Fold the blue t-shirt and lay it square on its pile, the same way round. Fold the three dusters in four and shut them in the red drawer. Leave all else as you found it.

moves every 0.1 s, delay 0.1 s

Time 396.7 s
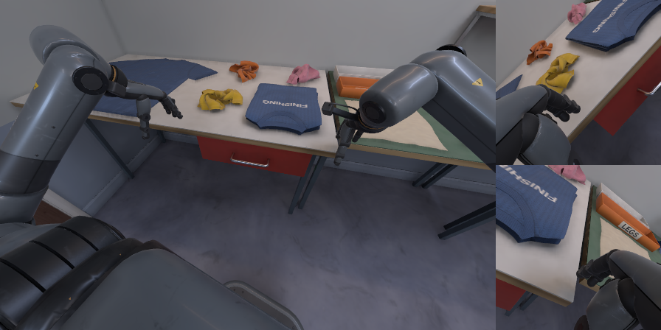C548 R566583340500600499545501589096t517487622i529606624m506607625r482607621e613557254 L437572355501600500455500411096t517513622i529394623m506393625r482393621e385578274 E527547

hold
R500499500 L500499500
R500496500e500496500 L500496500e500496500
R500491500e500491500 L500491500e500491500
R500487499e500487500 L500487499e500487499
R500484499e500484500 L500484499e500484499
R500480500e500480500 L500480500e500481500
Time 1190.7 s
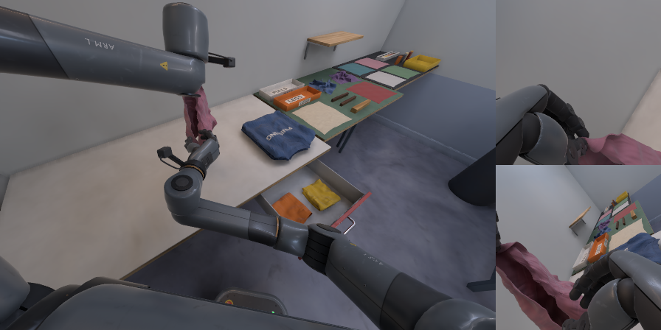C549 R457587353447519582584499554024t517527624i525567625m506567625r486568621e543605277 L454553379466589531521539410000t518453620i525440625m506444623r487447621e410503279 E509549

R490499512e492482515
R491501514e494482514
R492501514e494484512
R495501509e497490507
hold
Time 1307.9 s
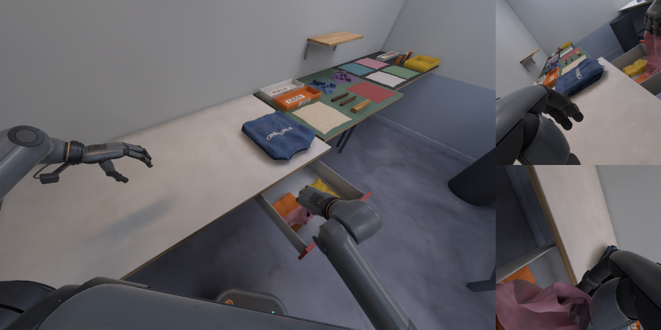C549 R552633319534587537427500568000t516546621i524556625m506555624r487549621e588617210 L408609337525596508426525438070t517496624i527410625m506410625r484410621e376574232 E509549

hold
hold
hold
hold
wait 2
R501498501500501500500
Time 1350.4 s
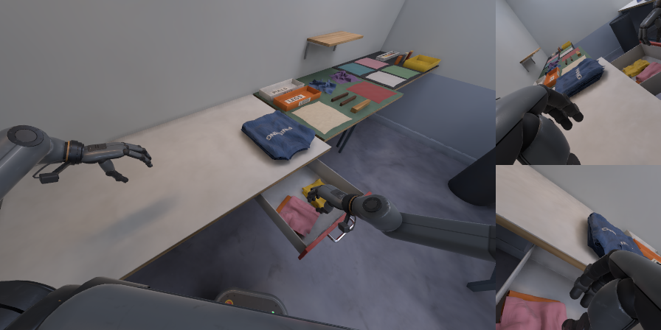C549 R564646326487598513458483589026t517526623i525568624m506568624r486568621e626549247 L407609337525596508426525438070t517496624i527410625m506410625r484410621e376574232 E509549

hold
hold
hold
R503499497501500501500
R508499493502499501500
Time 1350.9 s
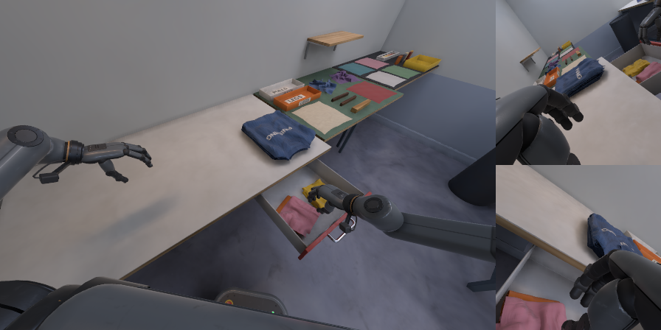C549 R564646326486598513458482589027t517525623i525568624m506569624r486568621e627550244 L407609337525596508426525438070t517496624i527410625m506410625r484410621e376574232 E509549

R510499491503499501500
R511498491503499501500
R511499491502499501500
R512499491503499501500
R513498490504499501500
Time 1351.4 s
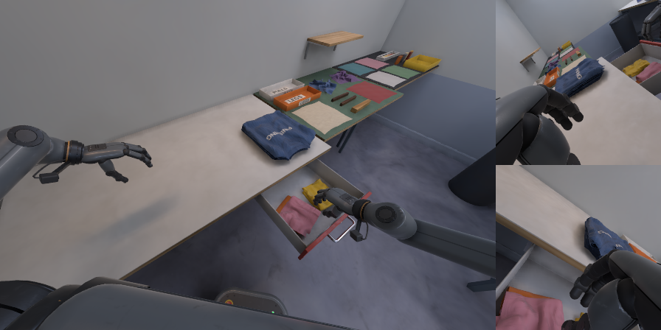C549 R568646322485597517457478588027t517525623i525568624m506569624r486568621e628557232 L407609337525596508426525438070t517496624i527410625m506410625r484410621e376574232 E509549

R517498488504499501500
R519499487505498501500
R520499486505498502500
R524500484507498502500
R528501481508498502500
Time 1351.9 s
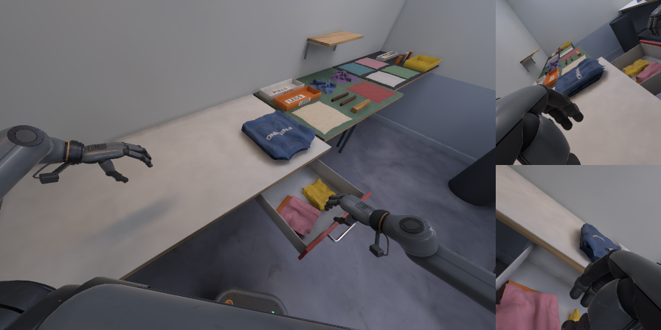C549 R577645316481595524455470584027t517525623i525568624m506569624r486568621e624571209 L407609337525596508426525438070t517496624i527410625m506410625r484410621e376574232 E509549

R531506479509497503500
R531511479509497504500
R530519480509497504500
R528525483509497504500
R523529487509497504500
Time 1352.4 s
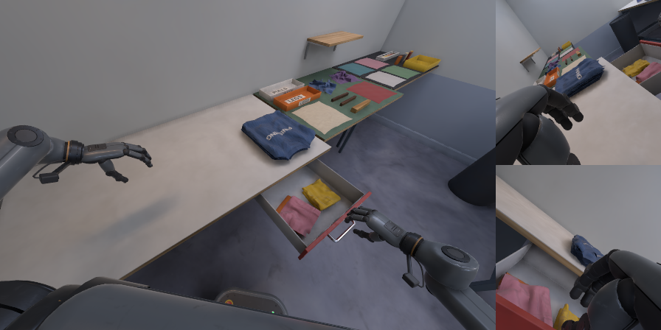C549 R592649306474589538453454575027t517525623i525568624m506569624r486568621e609588190 L407609337525596508426525438070t517496624i527410625m506410625r484410621e376574232 E509549

R516531491509497504500
R510532496507498503500
R506533500504500503500
R504535501503500502500
R502536500503500502500
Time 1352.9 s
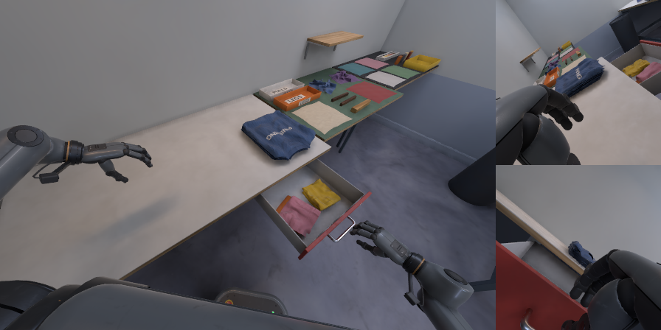C549 R600665302466580550454440565027t517525623i525568624m506569624r486568621e600602194 L407609337525596508426525438070t517496624i527410625m506410625r484410621e376574232 E509549

R501523500
R500508500
hold
hold
R498505504
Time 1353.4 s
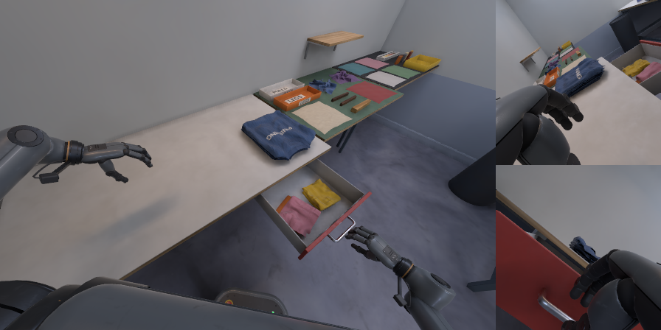C549 R601675302464578552455437564027t517525623i525568624m506569624r486568621e597607200 L407609337525596508426524438070t517496624i527410625m506410625r484410621e376574232 E509549

R495511508
R493514509
R494514509
R494513509
R494512509
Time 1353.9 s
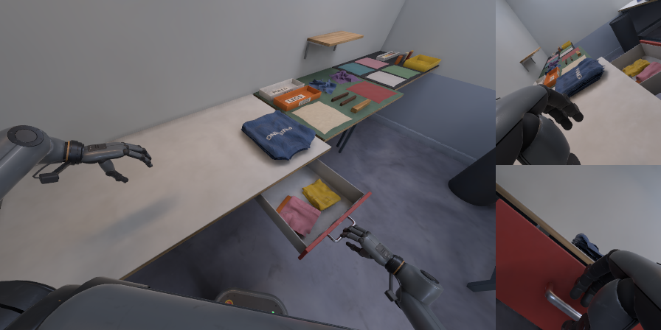C549 R598680305464578552455437564027t517525623i525568624m506569624r486568621e595610204 L407609337525596508426524438070t517496624i527410625m506410625r484410621e376573232 E509549

R496508505
hold
hold
hold
Rt500504500i500497500m500495500r501494500
hold
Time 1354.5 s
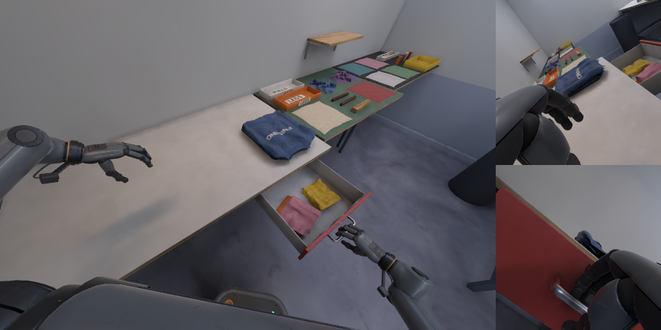C549 R596683308464578552455437564027t517525623i525568624m506569624r486568621e594612208 L407609337525596508426525438070t517496624i527410625m506410625r484410621e376574232 E509549

Rt500504500m500495500r501494499
Rt500503500i500497500m500498500r500500499
Rt500503501i500497501m500501500r500500499
Rt500503501i500497501m500501500
Rt500504500i500501500
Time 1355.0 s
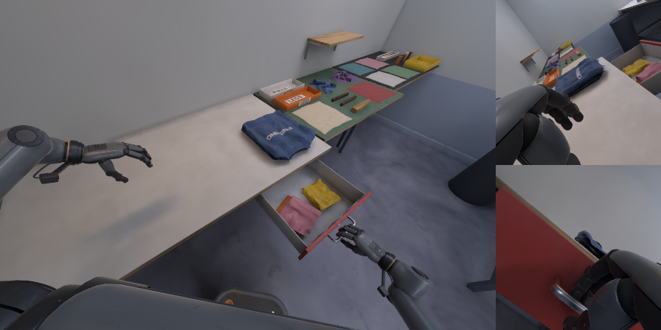C549 R596683308464578552455437564018t517531624i525564625m506565625r486566621e594612208 L408609337525596508426525438070t517496624i527410625m506410625r484410621e376574232 E509549

Rt500506500
Rt500506500
Rt500505500
Rt500506500
Rt500504498i500497499m500498499
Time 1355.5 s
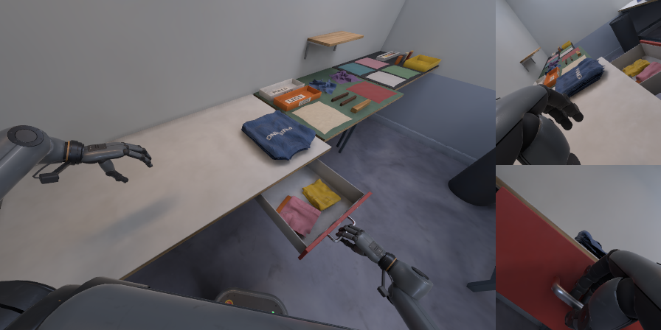C549 R596683308464578552455437564012t517538624i525566625m506566625r486566621e594612208 L408609337525596508426525438070t517496624i527410625m506410625r484410621e376573232 E509549

Rt501514494i499491498m500495498r500497499
Rt503526487i499484495m500491497r500495499
Rt505533481i498480492m500489495r500494498
Rt505531482m500489496
Rt506531482r500494498
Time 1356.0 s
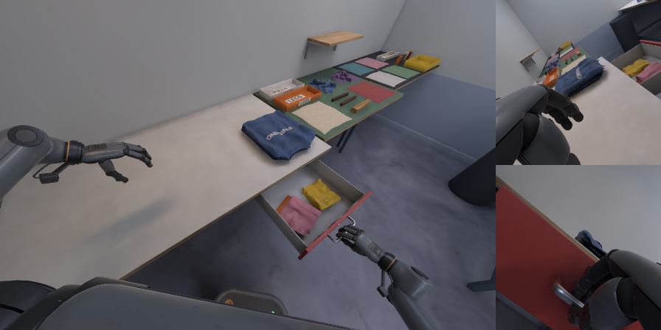C549 R596684308464578551455437564004t517543622i525563624m506564624r486565621e594612208 L408609337525596508426524438070t517496624i527410625m506410625r484410621e376573232 E509549

hold
hold
R499498502t506530483
R497497505
R495497509
R493495512i499486494m500494497
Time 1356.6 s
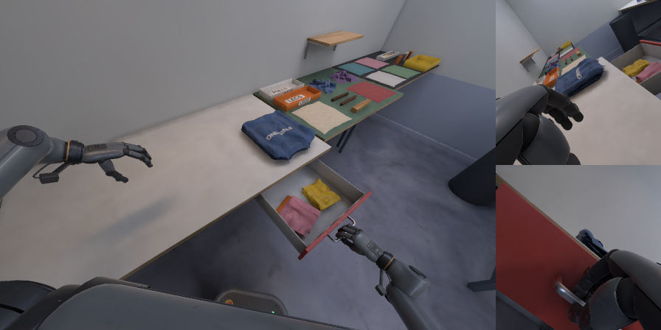C549 R595685309465578551455438564000t517545621i524557622m506558622r486562620e593613209 L407609337525596508426524438070t517496624i527410625m506410625r484410621e375573232 E509549

R490494516t506530483i499489496m500497499r500497499
R486492521t505530483i499490496m500498499r500499500
R480491528i499490496m500498499 L497501500
R477491533r500499500 L496502500
R475491537r500499500 L496502500
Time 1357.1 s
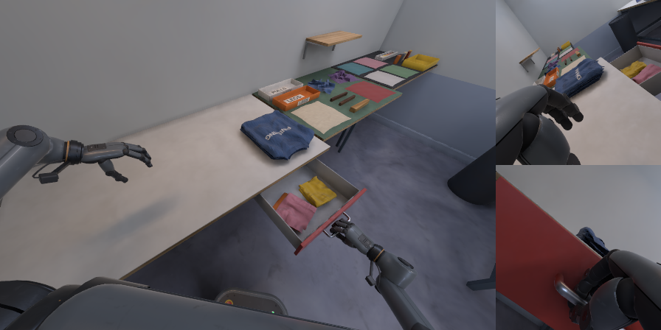C549 R589686318465578551455438564000t516545621i524553621m506555621r486559619e591615214 L407608337525597508426524438070t517496624i527410625m506410625r484410621e375574232 E509549

R474491539
R473491540r500499500
R473491541t506531483i499490496m500498500 L499501501
R472491542r500499500
R472491542501500500500m500497499 L500501501
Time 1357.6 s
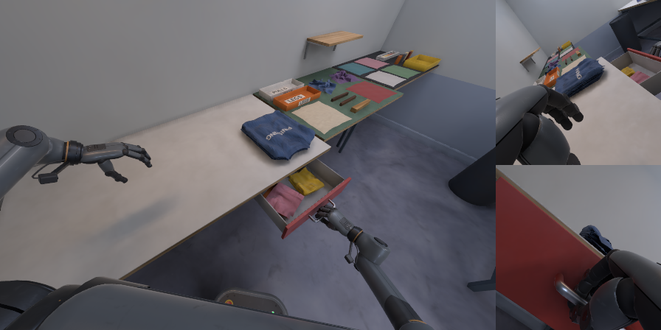C549 R578686333464578551455438564000t516545621i524553621m506555621r486558619e589618223 L407609337525597508426524438070t517496624i527410625m506410625r484410621e375574232 E509549

R473491541t506531482i499491495r500499500
R474491540t506530482
R475491538r500499500
R476491536i499492496
R479490532t505529482r500499500
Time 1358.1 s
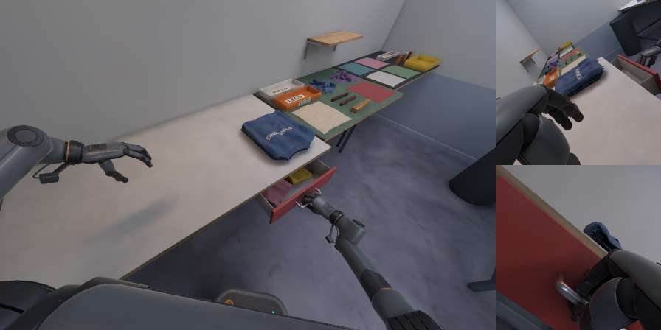C549 R566686350465578551456438564000t516545621i524553621m506554621r487556619e583620238 L407609337525597508426524438070t517496624i527410625m506410625r484410621e375574232 E509549

R482490528t505528483i499492496
R484490524r500499500
R486490522t505528483i499493496r500499500
R487490520t505527483
R488490519i500494497r500499500
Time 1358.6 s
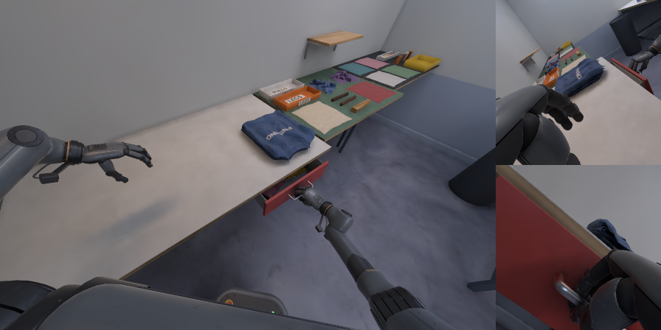C549 R560686360465578552456438564000t516545620i524553621m506554621r487555619e579619247 L407609337525596508426524438070t517496624i527410625m506410625r484410621e375574232 E509549

R489490518t504527483
R490490516t504526483r500499500
Ri500495497
Rt504526484r500499500
hold
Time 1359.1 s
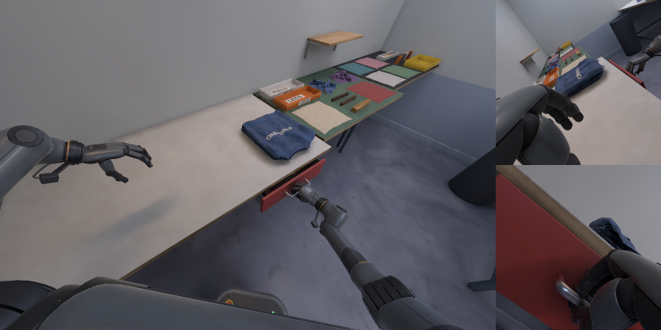C549 R557686363465578552456438564000t515545619i524553620m506554621r487553619e576618252 L407609337525596508426524438070t517496624i527410625m506410625r484410621e375574232 E509549

Rt504525484i500496498r500499500
Rr500499500
Rm500499500
Rt504524485r500499500
hold
Rt503524485i500497499
R497490507r500501501
hold
Rr500502501
Rr500502501
hold
Rr500501500
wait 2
Rr500498499
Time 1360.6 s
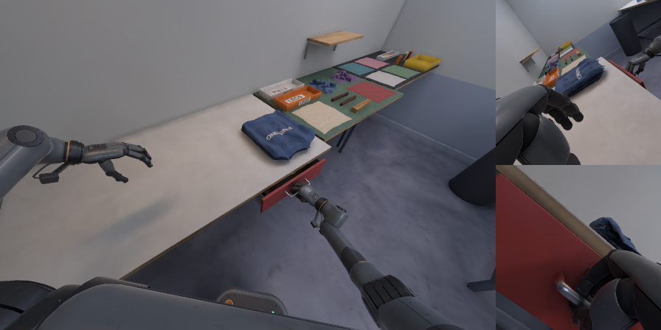C549 R557686364465578552456438564000t515545618i524553620m506554621r487554620e576618253 L407609337525596508426524438070t517496624i527410625m506410625r484410621e375574232 E509549

hold
Rr500498499
Rm500499500
hold
hold
hold
hold
hold
hold
hold
Rm500499500
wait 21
R495489510
R493489514
R491489516
R490489517
R490489517
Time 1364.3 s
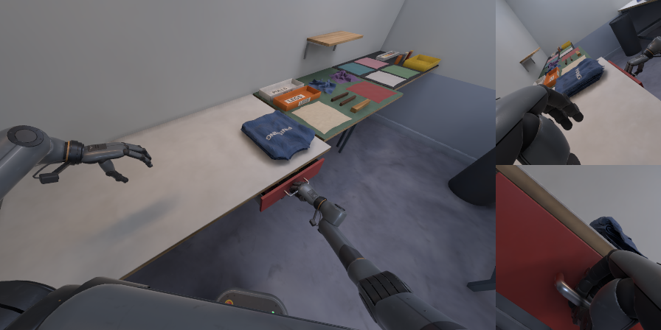C549 R555686366465578552456438564000t515545618i524553620m506554621r487553619e574618255 L407609337525596508426524438070t517496624i527410625m506410625r484410621e375574232 E509549

R490489516
R490489516
R490489516
hold
Rt504523486
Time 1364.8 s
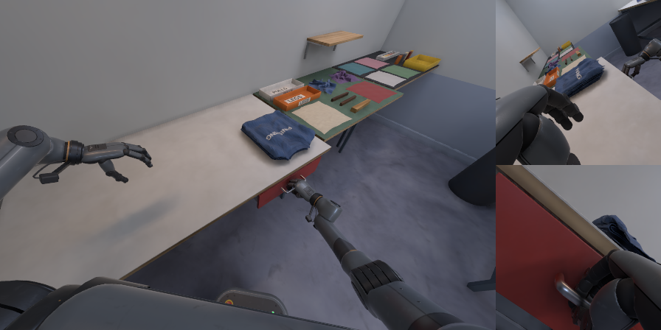C549 R552686370465578552456437564000t515545618i524553620m506554621r487553619e571616260 L407609337525596508426524438070t517496624i527410625m506410625r484410621e375574232 E509549

R496489508
hold
R496489508500499501500
hold
hold
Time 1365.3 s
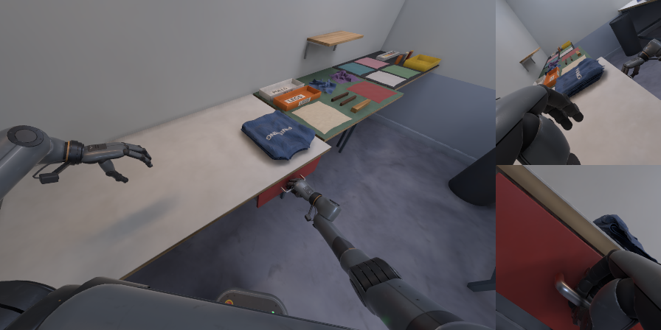C549 R552686370465578551456438564000t515545618i524553620m506554621r487553619e571616261 L407609337525596508426524438070t517496624i527410625m506410625r484410621e375574232 E509549

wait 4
R495489509
R494489511
R494489511
hold
Rm500499499
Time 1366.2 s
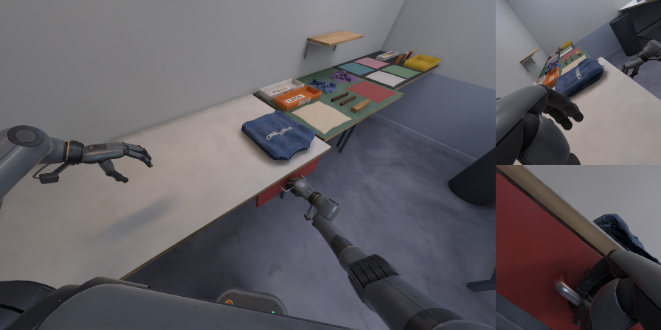C549 R552686371464578551456438565000t515545618i524553620m506554621r487553619e570615262 L407609337525596508426524438070t517496624i527410625m506410625r484410621e375574232 E509549

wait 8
R494489510
R493489512
hold
hold
hold
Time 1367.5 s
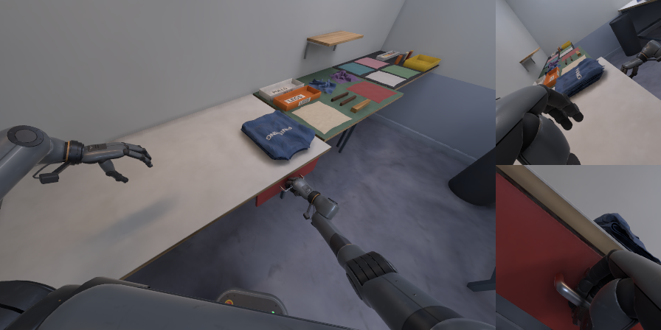C549 R551686372464578551456437565000t515545617i524553620m506554621r487553619e570615264 L407609337525596508426524438070t517496624i527410625m506410625r484410621e375574232 E509549

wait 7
R494489511
R493489512e494493511
R492489512e495494510
Rt504525487i500495499 L498501501
R493489511t505526487i500494498
Rt505527487m500499500
